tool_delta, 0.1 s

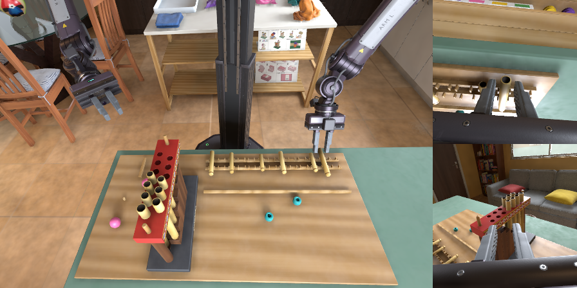R -282 373 438, 61 17 -77, -79 1 -62, 23. L 325 624 499, -1 87 -50, 100 0 -3, 26. Base. Camera 662, -4 76 65, 100 5 0

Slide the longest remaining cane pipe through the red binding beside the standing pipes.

R500500500 L501500502 B500500500
